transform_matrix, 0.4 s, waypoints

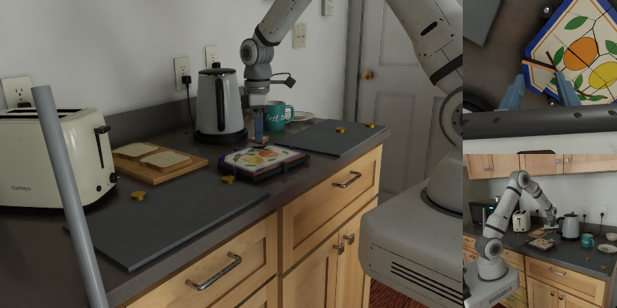R 594 25 59, 0 0 -100, -75 66 0, 44. Base. Camera -167 722 351, 75 -59 -32, -63 -78 -4
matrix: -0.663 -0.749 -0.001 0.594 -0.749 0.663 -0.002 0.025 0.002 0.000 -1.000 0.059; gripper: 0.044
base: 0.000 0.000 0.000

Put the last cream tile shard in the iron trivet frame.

matrix: -0.666 -0.746 0.003 0.594 -0.746 0.666 0.003 0.026 -0.005 0.000 -1.000 0.056; gripper: 0.038
